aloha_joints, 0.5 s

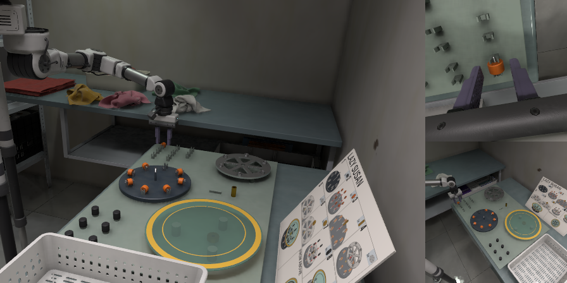R joints -55 85 102 110 98 81 71, 700 0 43, 0 0 -100, -80 60 0, 37. Torso joints 636. Base. Camera 313 -1303 579, 40 84 -36, 91 -40 7
[-0.965, 1.489, 1.775, 1.919, 1.718, 1.407, 1.240, 0.34, 0.636, 0.000, 0.000, 0.000]

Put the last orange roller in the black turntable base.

[-0.961, 1.474, 1.798, 1.911, 1.740, 1.390, 1.242, 0.00, 0.636, 0.000, 0.000, 0.000]
